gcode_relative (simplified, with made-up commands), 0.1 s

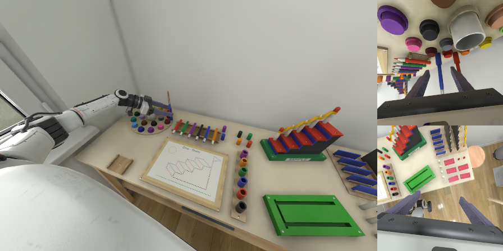R 329 -419 1107, 17 -4 -98, -26 -97 0, 128. L 617 431 829, 65 -54 -53, 64 77 0, 68. Base. Head 29 43. Camera 143 40 1276, 64 35 -68, 48 -88 0

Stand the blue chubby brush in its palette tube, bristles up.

T2 G91 G1 X-0.6 Y0.3 Z0.0
